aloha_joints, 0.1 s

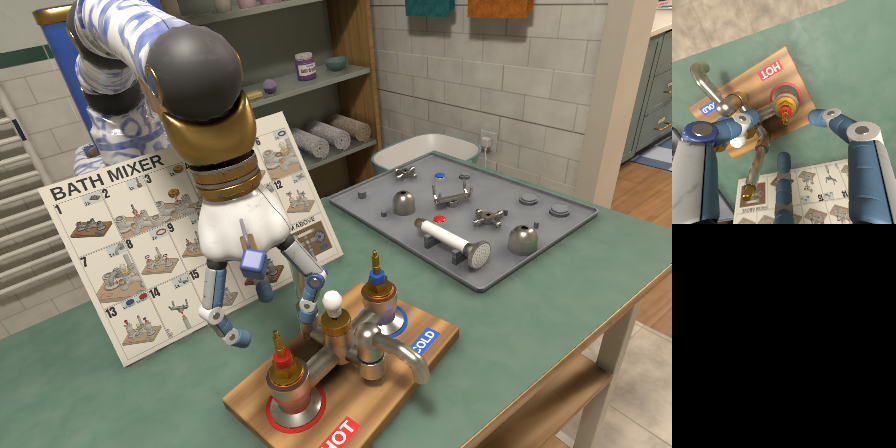R joints 3 63 8 37 -7 76 138, 720 -1 183, 7 0 -100, -72 -70 -5, 63, tips 0 -40 147, 34 20 147, -34 20 146. Torso joints 596. Base. Camera 1072 -104 498, -74 42 -52, 56 82 -13
[0.045, 1.105, 0.134, 0.648, -0.122, 1.320, 2.409, 0.45, 0.000, -0.040, 0.147, 0.034, 0.020, 0.147, -0.034, 0.020, 0.146, 0.596, 0.000, 0.000, 0.000]

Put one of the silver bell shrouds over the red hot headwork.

[0.009, 1.019, 0.143, 0.681, -0.124, 1.398, 2.393, 0.45, 0.000, -0.040, 0.147, 0.035, 0.020, 0.146, -0.035, 0.020, 0.146, 0.595, 0.000, 0.000, 0.000]
